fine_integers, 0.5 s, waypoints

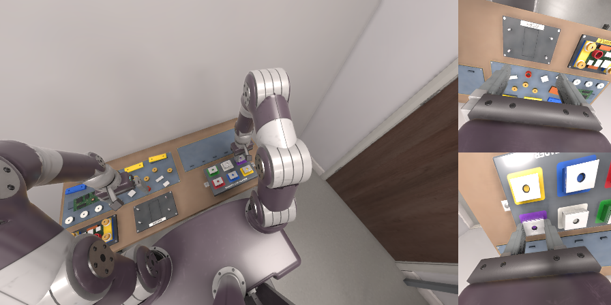R 361 -267 53, 0 0 -100, 0 100 0, 39. L 333 219 164, 0 0 -100, 0 100 0, 94. Base. Camera 5 -31 744, 49 -24 -84, -43 -90 0
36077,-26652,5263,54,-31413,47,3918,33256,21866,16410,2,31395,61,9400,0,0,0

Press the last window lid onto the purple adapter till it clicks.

35896,-26566,3863,-81,-31452,55,2818,33206,21915,16396,4,31421,41,9400,2,-2,-2
